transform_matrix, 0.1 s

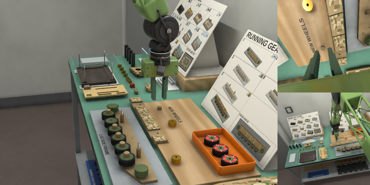R 946 120 52, -1 0 -100, -100 2 1, 25. Base. Camera 559 -1020 580, 25 89 -39, 96 -27 0
matrix: -0.022 -1.000 -0.005 0.946 -1.000 0.022 -0.003 0.120 0.003 0.005 -1.000 0.052; gripper: 0.025
base: 0.000 0.000 0.000

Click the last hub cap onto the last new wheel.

matrix: -0.022 -1.000 0.001 0.950 -1.000 0.022 0.000 0.123 0.000 -0.001 -1.000 0.039
